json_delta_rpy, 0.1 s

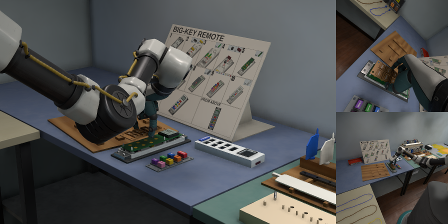R 529 -429 64, 1 1 -100, 71 71 2, 28, tips 15 18 124, 16 77 125, 7 45 63, -10 43 56, -22 42 51. Base. Camera -866 -582 582, 95 6 -32, 6 -100 -1

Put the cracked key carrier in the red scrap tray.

{"arm": {"position": {"x": -0.9, "y": 0.3, "z": 0.7}, "grip": 0.14}, "base": {"forward": 2.1, "left": -1.1, "turn_left": 0.4}}
